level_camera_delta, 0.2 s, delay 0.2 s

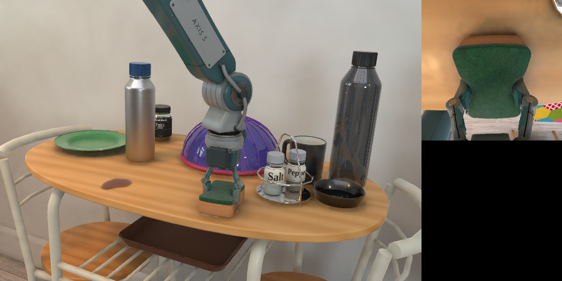R 34 310 711, 0 100 0, 95 0 -32, 45. Base. Camera 330, 1 27 96, 100 -5 0

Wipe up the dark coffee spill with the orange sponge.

R467476511500501500497
